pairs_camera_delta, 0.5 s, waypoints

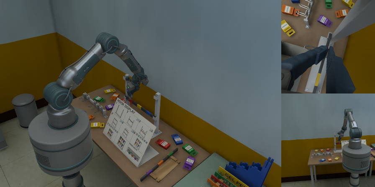R -77 7 1855, -27 59 76, 76 -36 54, 3. Base. Camera 1240, 1 -84 -55

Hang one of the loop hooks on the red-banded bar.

position x=+0 y=+10 z=+6 rotation rx=+0.1 ry=+0.1 rz=+0.0 grip=-3 | base forward=+0 left=-1 turn_left=+0.0
